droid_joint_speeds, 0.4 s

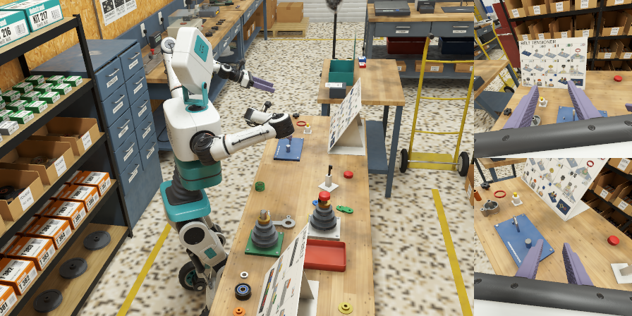R joints 109 20 -104 123 -130 75 97, 495 18 173, 73 22 -65, 29 -96 0, 41. L joints 6 140 -2 133 30 -13 -71, 519 266 325, 88 -23 -42, -25 -97 0, 60. Torso joints 360. Base. Camera -242 -1762 1203, 22 83 -51, 95 -30 -7

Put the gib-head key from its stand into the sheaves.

[0.15, 0.70, -0.10, -0.34, 1.19, -0.91, -2.09, 0.74, 0.00, 0.00, 0.00, 0.00, 0.00, 0.00, 0.00, 0.53, 0.000, 0.000, 0.000, 0.000]
